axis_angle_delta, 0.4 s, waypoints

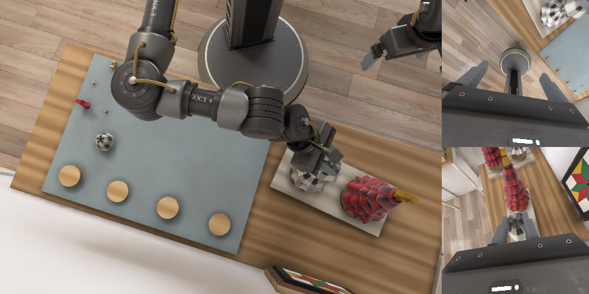R 628 -47 292, 44 55 -71, 78 -62 0, 29. L 447 100 409, 0 0 -100, 0 -100 0, 110. Base. Camera 667 -325 1182, -15 4 -99, 23 97 0

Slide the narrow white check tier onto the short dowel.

right position: 0.0 -0.2 -0.7; rotation: -0.03 -0.25 0.97 0.6; gripper: 2.0
left position: 0.0 0.0 0.0
base: 0.0 0.0 0.0
